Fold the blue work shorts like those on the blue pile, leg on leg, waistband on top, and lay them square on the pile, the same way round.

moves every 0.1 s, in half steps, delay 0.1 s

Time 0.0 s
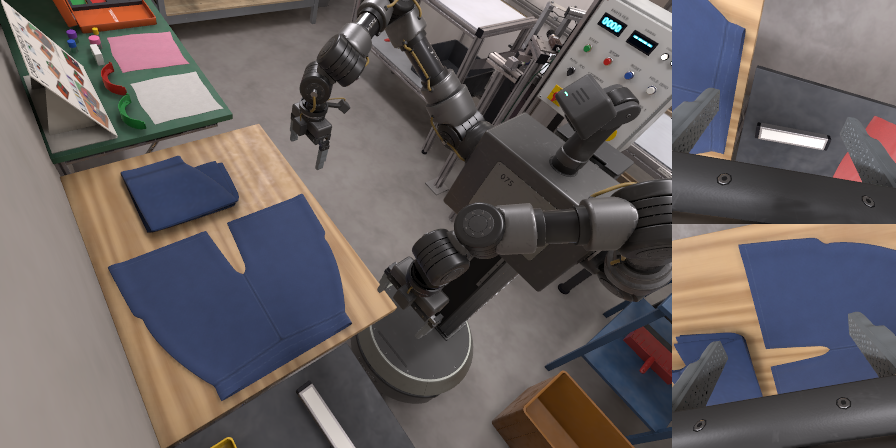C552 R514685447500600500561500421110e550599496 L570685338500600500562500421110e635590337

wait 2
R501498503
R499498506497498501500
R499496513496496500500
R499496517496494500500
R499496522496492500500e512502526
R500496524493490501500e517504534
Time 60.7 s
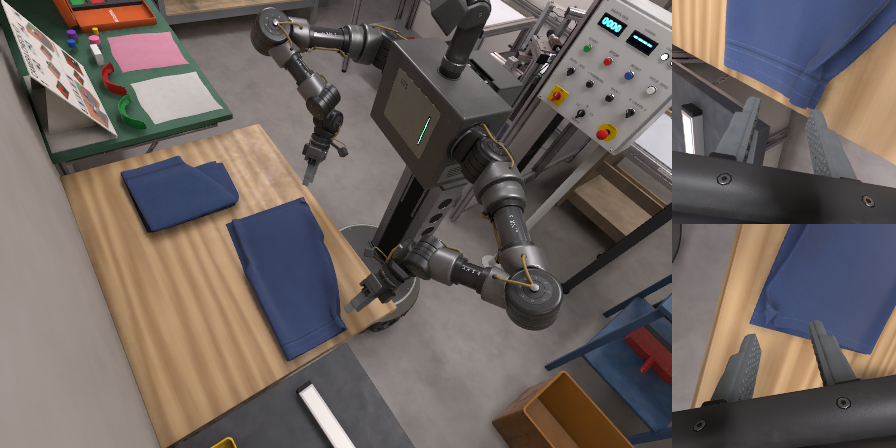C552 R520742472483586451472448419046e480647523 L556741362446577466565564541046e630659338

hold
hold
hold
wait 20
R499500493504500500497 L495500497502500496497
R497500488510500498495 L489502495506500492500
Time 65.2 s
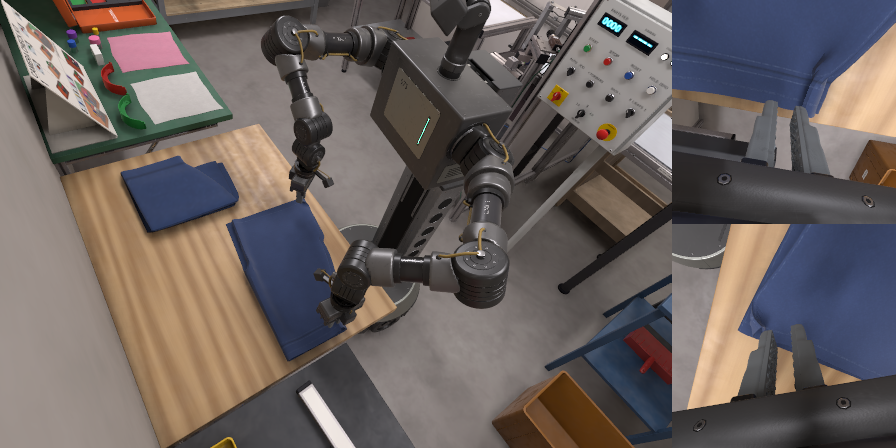C552 R516751459500600500467500406015e491641500 L544749355500600500584501554014e597650344

R498544499502500501497 L497546496
R499546497 L497552496500500500500
R498544499 L498552499
R498538499 L498546499
R500522500 L498526499
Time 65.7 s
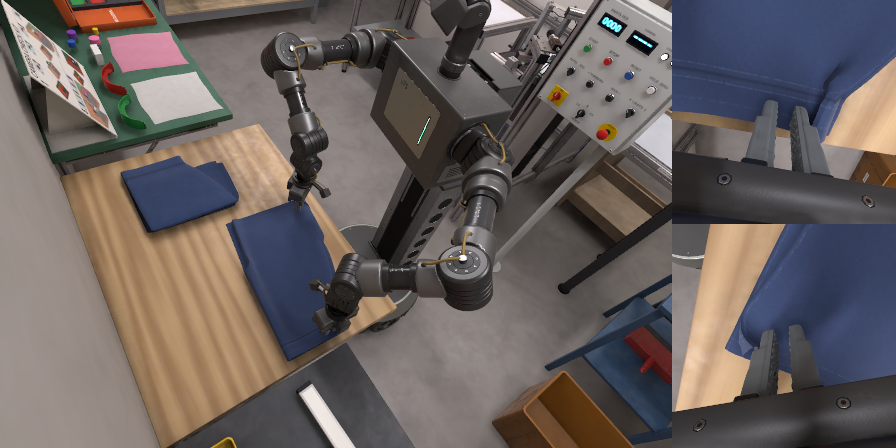C552 R515761459500600501467501406012e491650497 L543760354500600500584500554014e594656345

R500508500 L500510500500500500497
L500502500500500500496
L500504500500500500508
hold
hold
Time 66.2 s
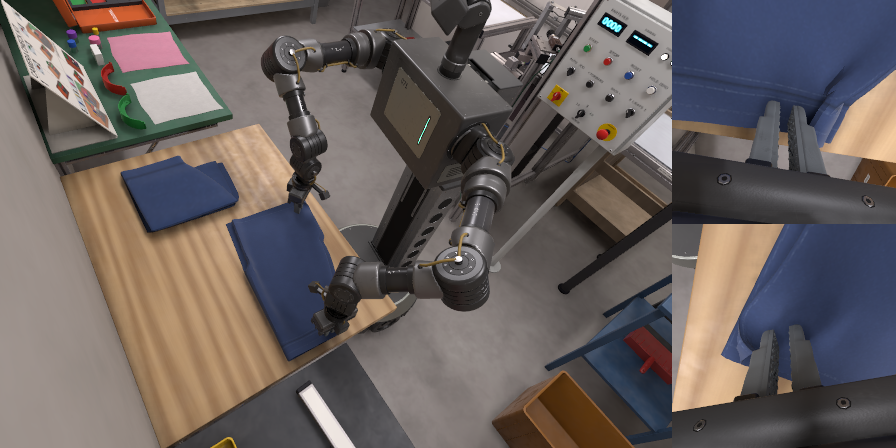C552 R515761459500600501467501405012e491651497 L543761354500600500584500554011e593657345

hold
hold
R501502503500500500506 L502502501500500500505
R502502505500500500511 L504502502500500500510
R502502505 L505502503
R502502505500500500507 L505502503501500498505
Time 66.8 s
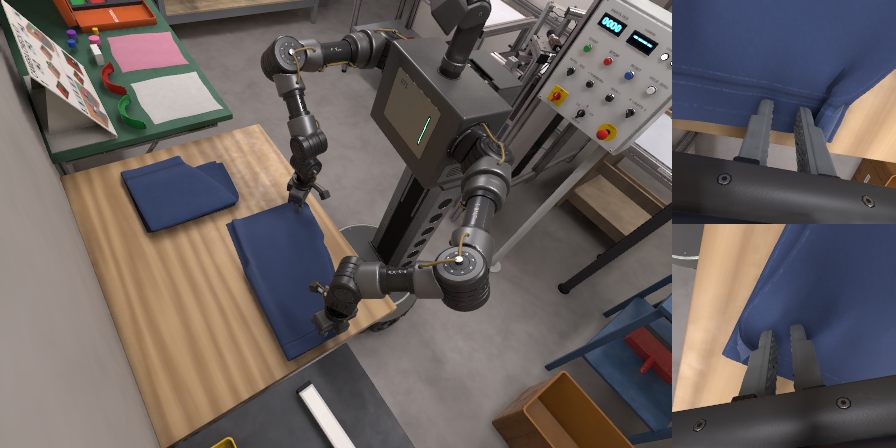C552 R516761459500600501467501405023e491651498 L544761354500600500584501554021e594657345

R501502507 L507502503
R501502507501500498506 L505502503501500498504
R503502508503500499500 L507502503
R503502508503500499505 L507502503501500498505
R503502508e495506506 L507502503
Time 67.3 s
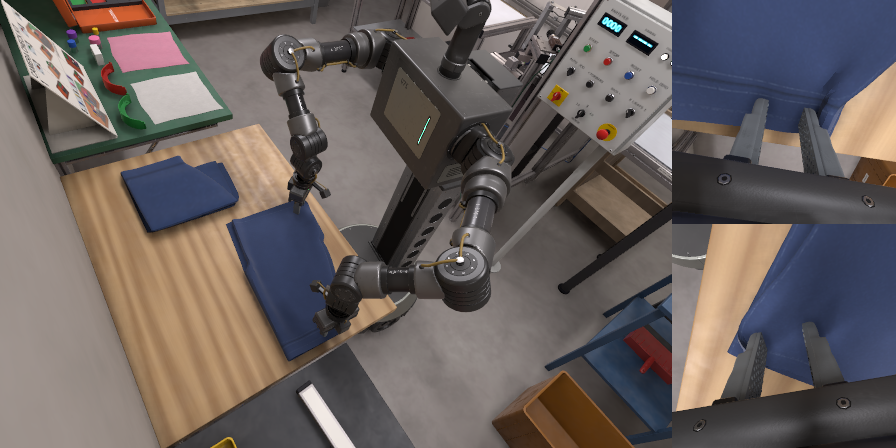C552 R516761461500600501467501405038e491651498 L545761355501600500584500554034e594657345

R503502508500500500506 L505502503501500498505
R502502510 L505502503
R501502507503500499505 L507502503501500498506
R503502508 L509502504
R503502508502500501506 L507502503501500498505
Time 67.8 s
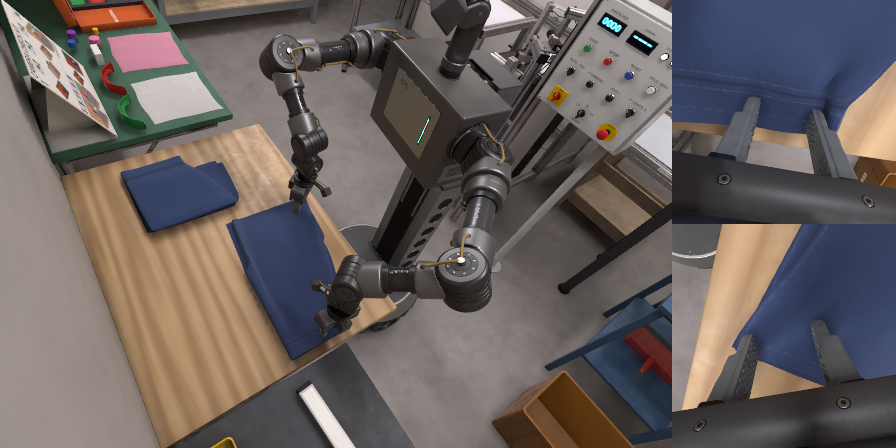C552 R517761462501600502467502405049e490651499 L546761356501600501584499554043e595657344

R502502510 L507502503
R501502507500500500505 L506502505500500500505
R501502507 L506502505
R501502507501500498506 L507502503500500500506
R502502510 L507502503501500498500
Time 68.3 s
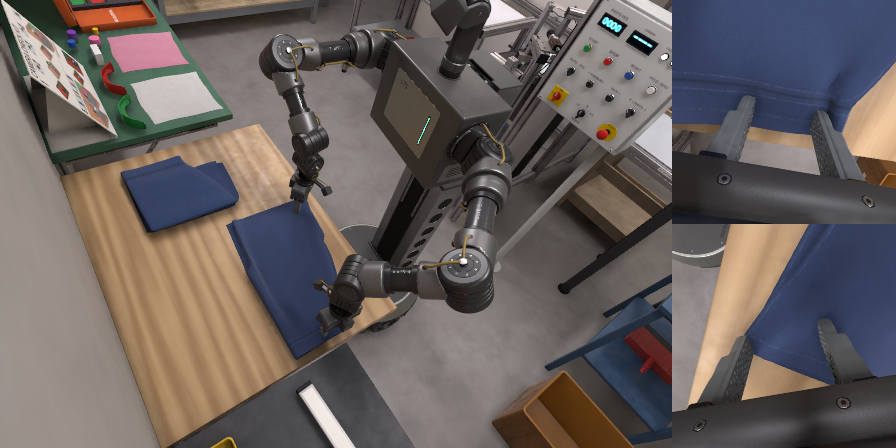C552 R517761464500600502468502405065e489651500 L547761356501600500584499554056e596657344

R503502508502500501505 L507502503501500498505
R503502508502500501500 L507502503
R501502507502500501505 L509502504501500498505
R503502508 L509502504
R501502507 L507502503
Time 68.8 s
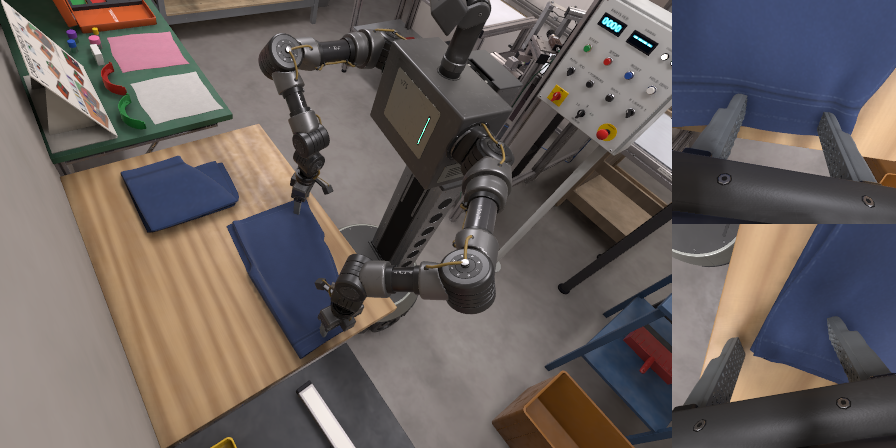C552 R518761465500600502468502405076e489651501 L548761357501600501584499554065e596657344

R501502507501500498500
hold
hold
hold
R501492503502500501497 L504492502500500500497
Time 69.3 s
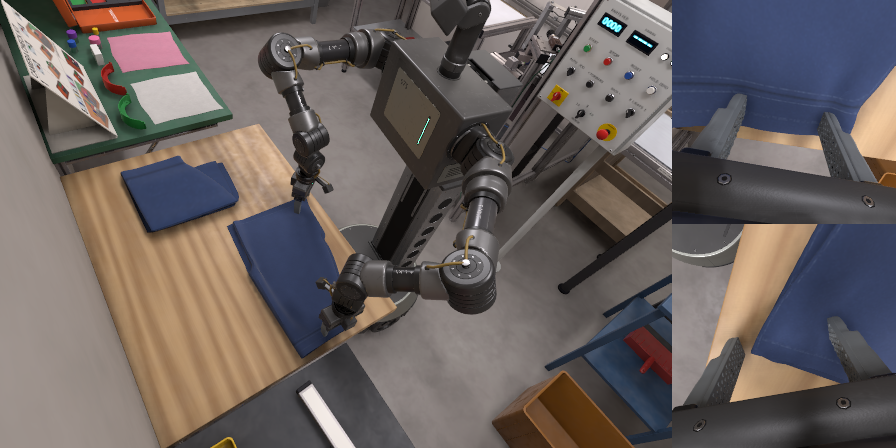C552 R518761466500600502468502405076e489651501 L549761357501600501584499554065e597657344

R501480503502500501494 L504480502
R500468500 L502468501
R500462500500500500496 L500462500
R498460499 L500458500
R500460500498500499496 L500458500499500502500
